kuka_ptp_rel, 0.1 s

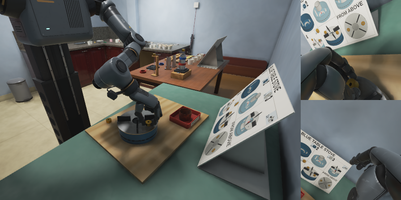R joints 110 35 -66 66 -103 90 -126, 597 68 558, 0 0 -100, 100 0 0, 96, tips 17 -13 122, 29 106 123, 6 107 125, -18 107 121. L joints 47 15 -72 82 14 -95 110, 560 -18 87, 0 1 -100, -81 -58 0, 15, tips 17 -30 123, 25 -62 124, 6 -62 124, -13 -42 57. Torso joints 780. Camera 823 -386 424, -50 73 -47, 83 56 -1

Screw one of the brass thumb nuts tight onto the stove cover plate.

R: PTP_REL {A1 -0.05, A2 0.09, A3 0.01, A4 0.13, A5 0.00, A6 -0.01, A7 0.04}
L: PTP_REL {A1 0.39, A2 4.80, A3 -1.55, A4 3.54, A5 0.56, A6 8.80, A7 -8.68}
L: GRIP(0.5)
